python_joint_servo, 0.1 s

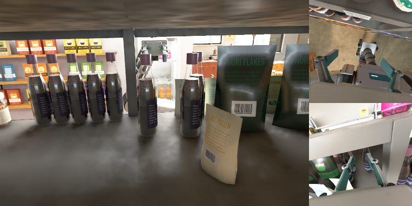R joints 139 67 -67 94 109 -106 59, 496 -513 1672, 98 -5 -19, -5 -100 1, 46. L joints 152 38 -98 98 -95 147 -172, 327 218 1437, 0 0 -100, 0 -100 0, 144. Torso joints 366. Camera 1150 -567 1725, -95 7 -31, 8 100 -2
right.servo_j([2.429, 1.171, -1.164, 1.641, 1.907, -1.851, 1.029])
right.gripper.move(0.046)
left.servo_j([2.654, 0.669, -1.702, 1.711, -1.656, 2.567, -2.994])
left.gripper.move(0.144)
torso.move(0.366)

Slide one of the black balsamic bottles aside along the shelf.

right.servo_j([2.327, 1.193, -1.188, 1.760, 1.598, -1.696, 1.117])
